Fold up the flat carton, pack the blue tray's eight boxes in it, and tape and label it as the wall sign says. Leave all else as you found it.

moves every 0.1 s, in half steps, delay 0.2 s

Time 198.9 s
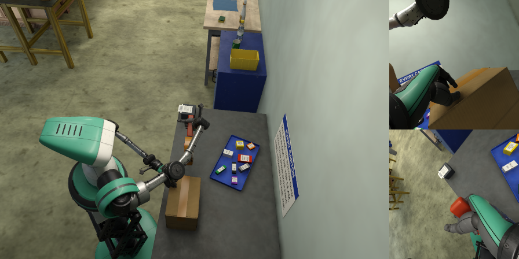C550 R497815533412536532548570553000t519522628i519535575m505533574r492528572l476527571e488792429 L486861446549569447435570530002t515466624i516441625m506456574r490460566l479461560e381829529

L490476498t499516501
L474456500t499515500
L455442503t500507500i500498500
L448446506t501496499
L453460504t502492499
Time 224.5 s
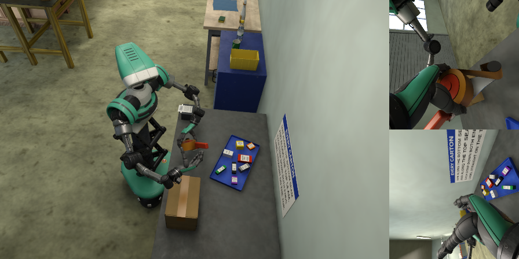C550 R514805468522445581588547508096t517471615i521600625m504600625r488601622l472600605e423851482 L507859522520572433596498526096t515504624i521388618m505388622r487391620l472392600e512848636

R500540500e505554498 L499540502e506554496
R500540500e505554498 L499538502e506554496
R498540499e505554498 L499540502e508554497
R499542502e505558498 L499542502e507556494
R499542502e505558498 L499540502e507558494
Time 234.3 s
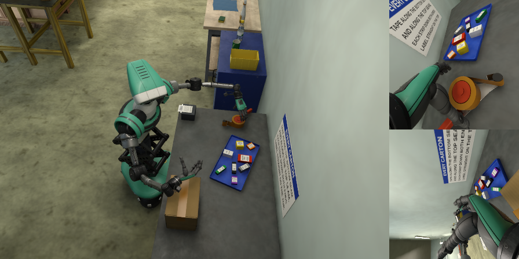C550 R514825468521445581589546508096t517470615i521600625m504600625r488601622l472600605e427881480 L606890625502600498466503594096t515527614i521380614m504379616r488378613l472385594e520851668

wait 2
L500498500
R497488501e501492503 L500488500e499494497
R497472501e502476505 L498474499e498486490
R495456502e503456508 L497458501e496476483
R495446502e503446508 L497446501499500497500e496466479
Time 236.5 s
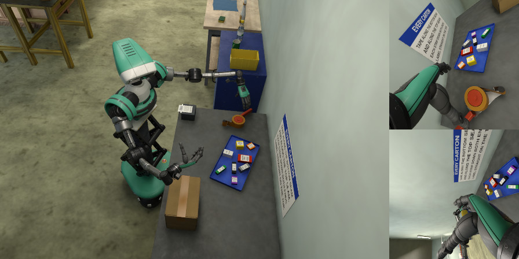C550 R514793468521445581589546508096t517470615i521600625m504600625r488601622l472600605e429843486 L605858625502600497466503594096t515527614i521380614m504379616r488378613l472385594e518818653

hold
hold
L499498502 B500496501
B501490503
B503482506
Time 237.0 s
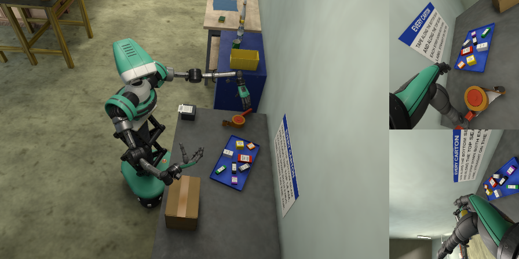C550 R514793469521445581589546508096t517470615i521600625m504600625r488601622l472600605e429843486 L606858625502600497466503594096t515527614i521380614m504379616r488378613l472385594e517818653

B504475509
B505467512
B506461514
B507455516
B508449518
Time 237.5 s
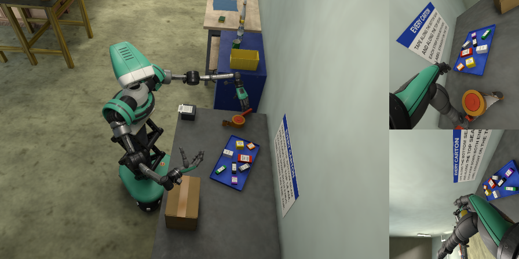C550 R514793459518445582588546511096t517470615i521600625m504600625r488601622l472600605e428843473 L600858618502600497463504593096t515527614i521380614m504379616r488378613l472385594e511818643

B509443520
B510439521
B510435522
B511431524
B511428525
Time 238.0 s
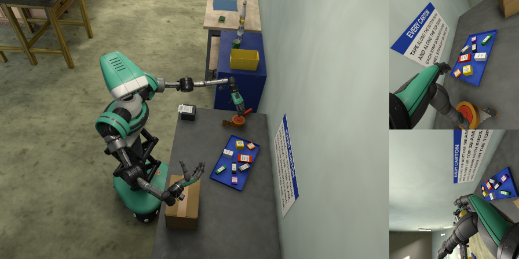C550 R515793437513445583587546517096t517470615i521600625m504600625r488601622l472600605e428843446 L590858602502600497457504590096t515527614i521380614m504379616r488378613l472385594e499818621

B512426526
B512425526
B512425527
B512426526
B512427526
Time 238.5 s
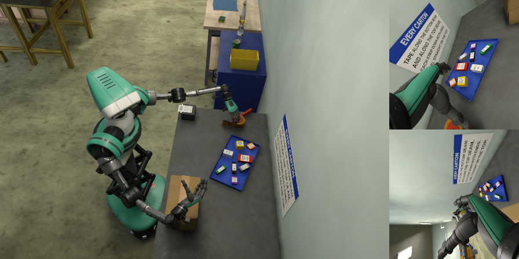C550 R518793410505445583585546525096t517470615i521600625m504600625r488601622l472600605e431843411 L578858581503600498448503586096t515527614i521380614m504379616r488378613l472385594e486818592

B512428525
B511431524
B510434523
B510439521
B509443520
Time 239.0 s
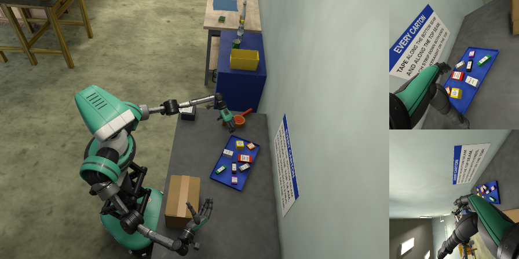C550 R524793384498445583583546533096t517470615i521600625m504600625r488601622l472600605e438843378 L569858560503600498441503581096t515527614i521380614m504379616r488378613l472385594e476818563

B508449518
B507454516
B506461514
B505467511
B503474509
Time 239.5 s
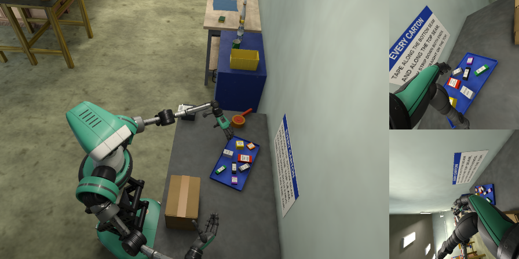C550 R530793365492445583580546538096t517470615i521600625m504600625r488601622l472600605e444843355 L563858544503600498436503577096t515527614i521380614m504379616r488378613l472385594e471818542

B502482506
B501490504
hold
hold
hold
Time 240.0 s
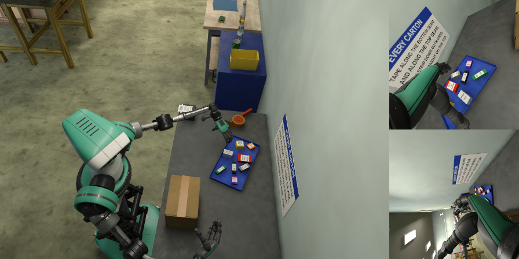C550 R531793361491445583580546539096t517470615i521600625m504600625r488601622l472600605e446843347 L561858540503600498435503576096t515527614i521380614m504379616r488378613l472385594e469818535

hold
hold
hold
R500508500e502508501 L500508500e501510498
R502522501e505524504 L500524500e503530497
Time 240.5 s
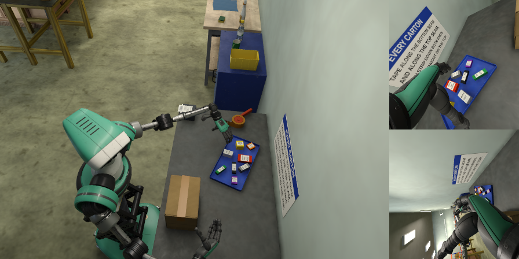C550 R531793361491445583580546539096t517470615i521600625m504600625r488601622l472600605e446843347 L561858540503600498435503576096t515527614i521380614m504379616r488378613l472385594e469818535

R504540502e507544505 L500544500e503554497
R504552502e505556504 L502554501499500502500e505566498
R503558499e503562503 L502558501e504570500
R501552498e506558502 L500550500e503568503
R498544499500500500500e506554500 L500544500e500566504
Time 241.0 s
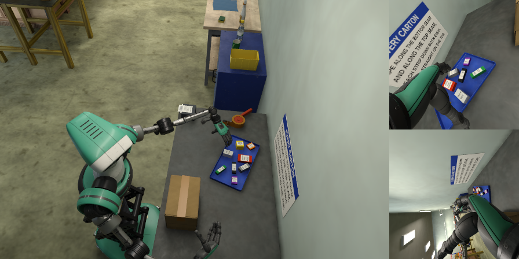C550 R532804361491445583580546539096t517470615i521600625m504600625r488601622l472600605e447853348 L562869540502600498435503576096t515527614i521380614m504379616r488378613l472385594e470831534

R497540501e505554498 L497540501e502564505
R497538501e505554498 L497540501e502564505
R498536499e505552498 L500536500e502562505
R498532499e508550497 L500532500e504560506
R496520500e509544495 L500520500e504554506
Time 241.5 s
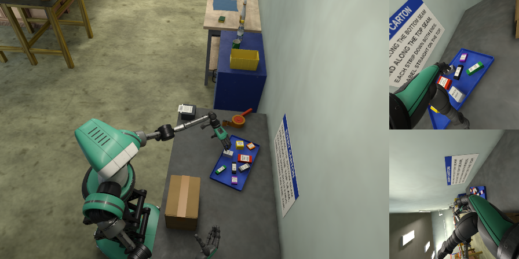C550 R532815361491445583580546539096t517470615i521600625m504600625r488601622l472600605e448867348 L561880540502600498435503576096t515527614i521380614m504379616r488378613l472385594e470847536

R496504500 L500504500501500498500e503530503
L498494499
hold
hold
hold
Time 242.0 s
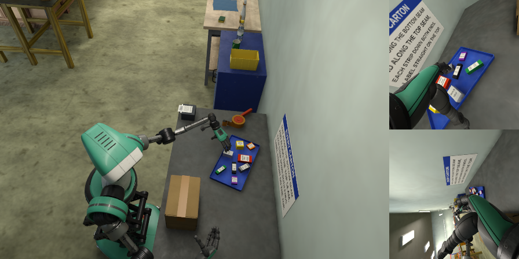C550 R531817361491445583580546539096t517470615i521600625m504600625r488601622l472600605e449873347 L561882540503600498435503576096t515527614i521380614m504379616r488378613l472385594e471854537

R502502501
Lt500498502i501502503m500501502r500504501
L500500500t500493504i502507506m501505504r499525504l500509506
Lt501489507i502510507m502511507r501568489l503547511
Lt501488507i502513508m502513508r502575461l506572489
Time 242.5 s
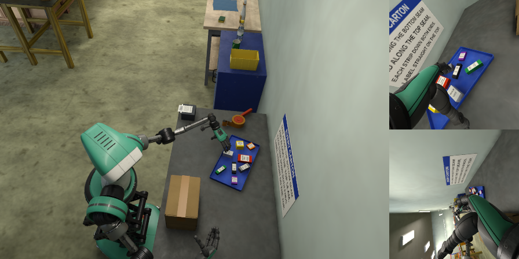C550 R532817361491445583580546539096t517470615i521600625m504600625r488601622l472600605e449873348 L561882540503600498435503576096t515525616i522381617m504380617r487385614l472386595e471854536

Lt502491505m502510506r502552451l506563460
Lt499494502r501517466l503531455
Lr501502486
Lm500501500r501500496l501500495
Ll501500498
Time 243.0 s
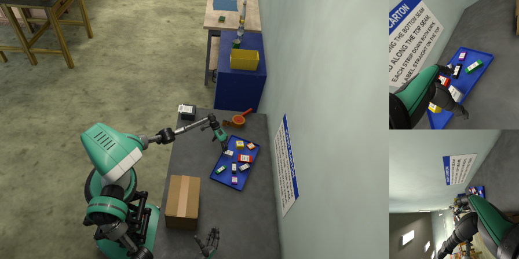C550 R531817361491445583580546539096t517470615i521600625m504600625r488601622l472600605e449873348 L561882540503600498435503576096t515512623i524394624m507393625r490459569l478461562e471854536

Rt499501501i500501500 Lr500500498l501500498
Rt499507504i500504500m500502500r500501500l500501500 Ll500500498
Rt498513506i500503500m500505500r500503500l500502499 Ll500500498
Rt498512505i500504499m500506500r500505500l500504498 Ll500500499
Rr500505500l500504498
hold
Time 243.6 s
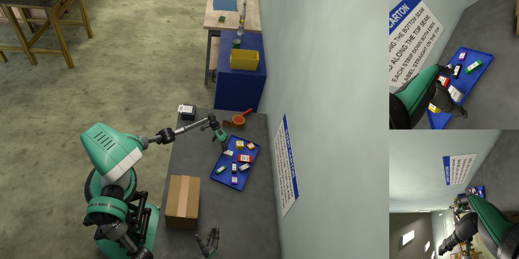C550 R531817361491445583580546539096t516480620i521603625m504603625r488603622l472601604e449873348 L561882540503600498435503576096t515512623i524394624m506394625r490460566l479461560e471854536

hold
hold
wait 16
L500498500e494490515
Le490484524
Le489482526
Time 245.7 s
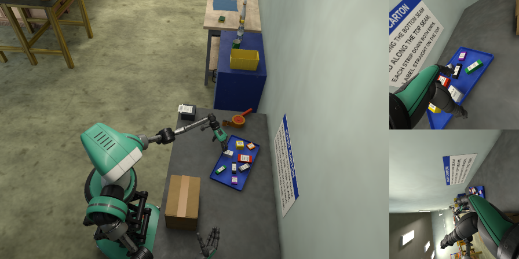C550 R532817361491445583580546539096t515487623i521605624m504606625r488607622l472604602e449873348 L562882540503600498435503576096t515512623i524394624m506394625r490460566l479461560e470854537

L499500502
hold
hold
hold
hold
R494510504497500503500t500503501i500494501m500498500r500498500l500499501 L495498496498496504500t500493501i500506501m500502500
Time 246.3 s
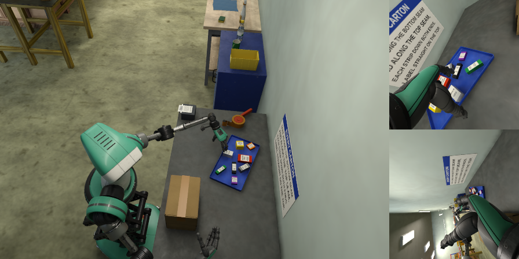C550 R532817361491445583580546539096t515487623i521605624m504606625r488607622l472604602e449873348 L562882540503600498435503576096t515512623i524394624m506394625r490460566l479461560e469851540

R487522510494498508500t500508502i500488502m500492500r500492500l500494503 L491498490496492509500t500490501i500512501m500508500
R476544516489498517500t500512501i500486501m500488500r500488500l500492504 L484498482493484517500t500491501i500514501m500512500e492504508
R467564523485498526500t500511501i500494500m500488500r500489500 L478498474491478522500t500493501i500506500m500512500
R460576529481498531500i500497500m500495500r500496500l500495503 L474496470491476527500t500497500m500501500
R456580532480496533500t499504500i500499500m500495500r500496500l500496502 L472496469490474528500t501485501i500505500m500503500r500500499l500500499
R458582532478496532500t500504500i500497500m500499500r500497500 L474498470490472528500t500498500i500502500m500502500r500501500l500499500
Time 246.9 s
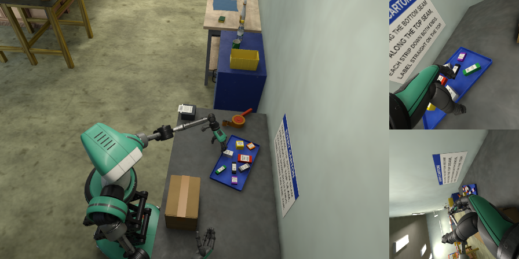C550 R525830366499453588570563534078t516500625i521592625m504593625r488594622l472596607e440879345 L557882535489599492425497566079t515500624i524407625m506406625r490460566l479461560e467853542

R458582532478496532500t500516500i499491500m500496500 L474500470488472530500t500492501i500505501m500506500r500500499
R458580532478496532500t500502500i500499500m500499500 L474498470488474530500t500504499i500499500m500503500r500500501l500500501
R458580532480494533500t500498500 L474500470488474530500
R458580532480496533500i500504500 L474500470490474528500
R458580532480496533500 L474500470490472528500
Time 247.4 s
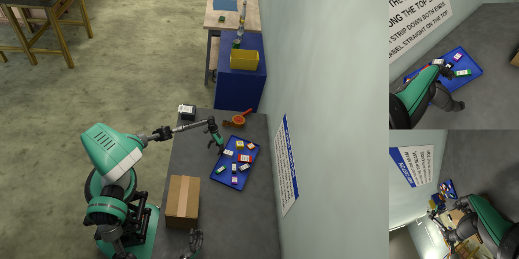C550 R515851375507471596548585522067t515507625i521588626m504590625r488592622l472593608e425883341 L549881526468592477414481547070t515495624i524411626m506410625r490460566l478461560e466856542

R458582532477496534500 L472500469489472530500
R460580533477496534500 L471500471488474530500
R461576531479496530500 L473502471488474530500
R464570528481496529500 L473502471488474528500
R474554522486496522500 L472502469490472528500
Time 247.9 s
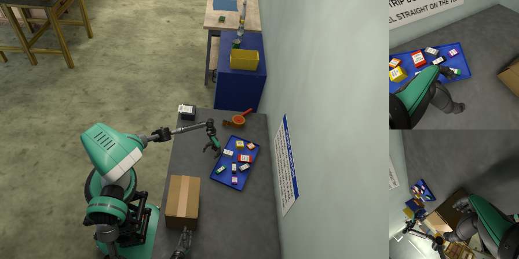C550 R506871382510490599523597507072t515504625i521590626m504590625r488591622l472593608e415883338 L543881519455580461412465530072t515497624i524410625m506410625r490460566l478461560e464859542

R483534515491498516500 L472502469489474530500
R491516507 L471502471488474530500
L471502471488474530500
L469500470489472530500
L471500471490472528500e478516506
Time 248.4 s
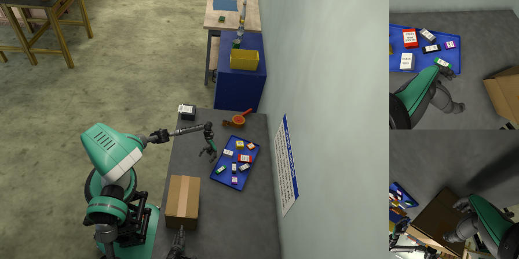C550 R501881386508500600508600499072t515504625i521590626m504590625r488591622l472593608e413882337 L535881510448563442418445514072t515497624i524410625m506410625r490460566l478461560e460864542

L469502470488474528500e475512513
L471502471488474530500e472504521
R500500500 L469502470488474530500e473506519
L469502470489472530500
L469502470490472528500
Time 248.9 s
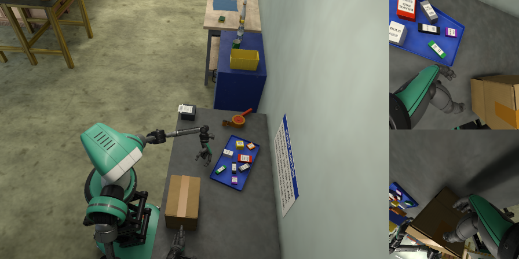C550 R501881386508500600509600499072t515504625i521590626m504590625r488591622l472593608e413882337 L528881502450543425433426502072t515497624i524410625m506410625r490460566l478461560e453867546

L469502470488474530500
L467502469488474530500
L467502469488474530500
L467502469490474528500
L467502469488474528500
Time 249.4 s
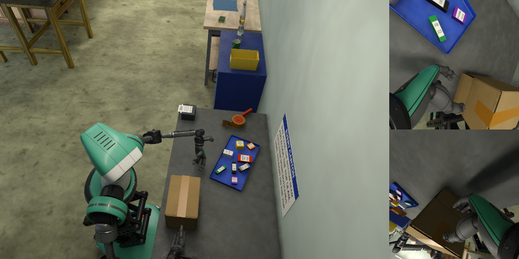C550 R501881386508500600509600499072t515504625i521590626m504590625r488591622l472593608e413882337 L520881493462524411454411496072t515497624i524410625m506410625r490460566l478461560e445872547

L467502469488472528500
L467500469488472530500
L467500469489474530500
L468500472491478527500
L477502477492482518500
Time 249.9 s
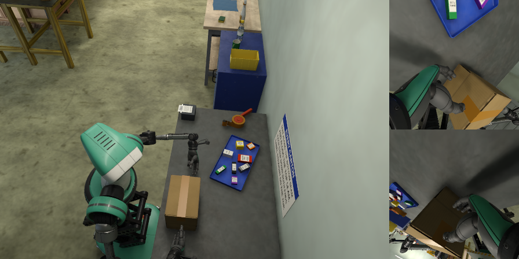C550 R501881386508500600509600499072t515504625i521590626m504590625r488591622l472593608e413882337 L512881483483506402481402497072t515497624i524410625m506410625r490460566l478461560e435876548

L486502486495488513500
L494500493
hold
hold
hold
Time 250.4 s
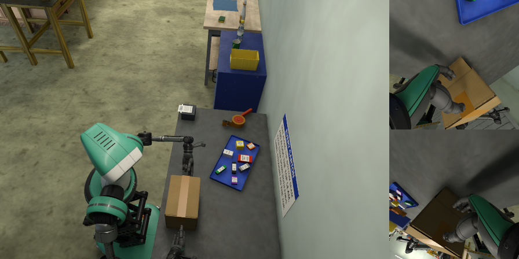C550 R501881386508500600509600499072t515504625i521590626m504590625r488591622l472593608e413882337 L509881480492501400491400500072t515497624i524410625m506410625r490460566l478461560e430878548

R500500504 L499498493
R501500509 L497498481
R502500512500498500500 L493500469500498500500
R502498510 L493500460
R501498507 L492500462
R501498503498498499500 L494498472
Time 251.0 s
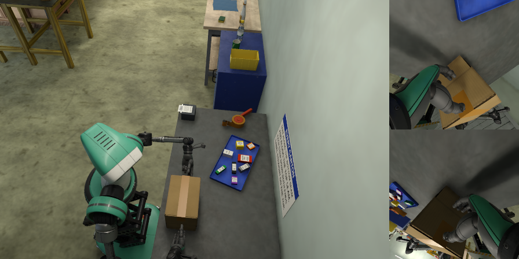C550 R501881388508500600509600499072t515504625i521590626m504590625r488591622l472593608e414883338 L508881476492501400491400500072t515497624i524410625m506410625r490460566l478461560e431879547

L496500483500498500500
R502500501 L497500492
R500500504 L498500495
R500500506 L499498493
R500500506 L499498491
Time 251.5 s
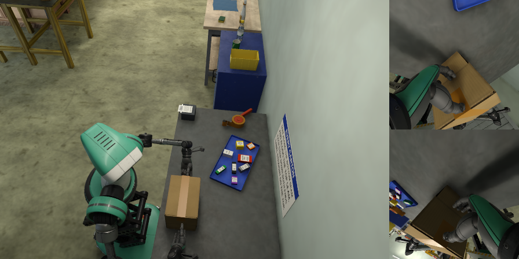C550 R501881389507501600509600498072t515504625i521590626m504590625r488591622l472593608e414882338 L507881470493501400491400500072t515497624i524410625m507410625r490460566l478461560e431880546

R500500506 L499498491
R500500506 L499500491
R501500509 L499500491
R501500509 L499500493
R501498507 L499498491
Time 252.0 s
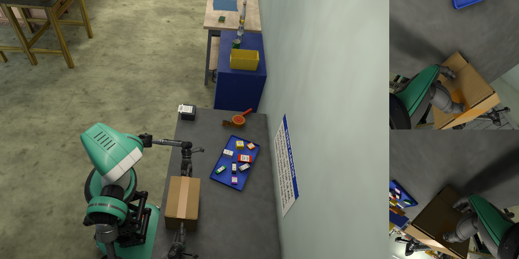C550 R501881391507501600509600498072t515504625i521590626m504590625r488591622l472593608e415883338 L507881468493501400491400500072t515497624i524410625m506410625r490460566l478461560e431880545

R500498504 L499498493
hold
hold
hold
R499500502 L499500497
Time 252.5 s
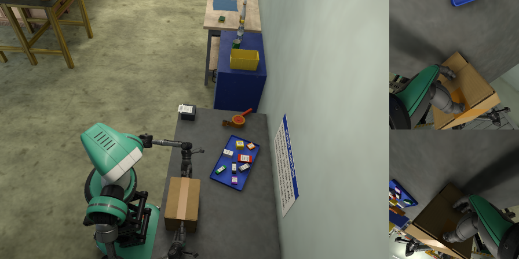C550 R502881392507501600509600498072t515504625i521590626m504590625r488591622l472593608e415883338 L507881467493501400491400500072t515497624i524410625m506410625r490460566l478461560e432880545

R500500506 L499500493
R499500508 L499500491
R501498509 L499500491m499499501
L499500491
Lt500499501
hold
Rt500500499 L498498490
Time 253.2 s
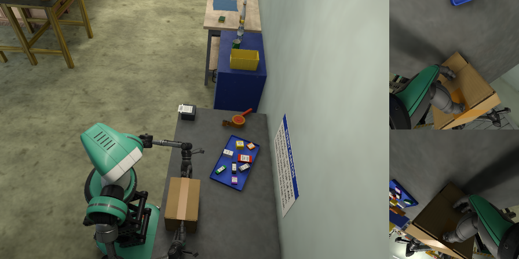C550 R502881392507501600509600498072t515503625i521590626m504590625r488591622l472593608e415883339 L507881467493501400491400499072t515497625i524410625m505410625r490460566l478461560e432880545

Ri500501499 Lm501498501
R498496510501500498500 L498494490499500497500
R498488510500500494500 L497488492499500493500
R498476510500500485500 L497476492497500486500
R498462510500498474500i500500501m499499501 L497464492497500475500
R498456510499498467500t500500501 L498458490497500466500
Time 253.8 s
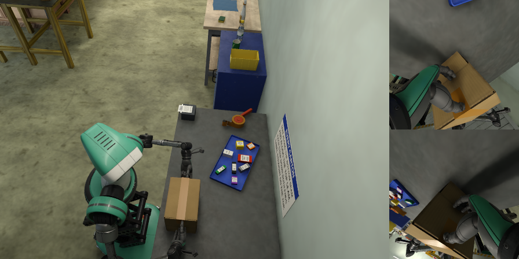C550 R502879392507501600514599498073t515503624i521591625m504591625r488591622l472593608e414883338 L507879466493501400486401500072t515496625i524410625m506409625r490460566l478461560e432880545

R498456510498500462500 L497458492497500462500
R497460512499500461500i500499500 L497462492495500461500
R497466512499498461500 L495468491497500462500t501500499
R496474509497498460500t501499500i501499500m500498501 L495476491497500462500
R496482509500498459500 L495484491497500460500
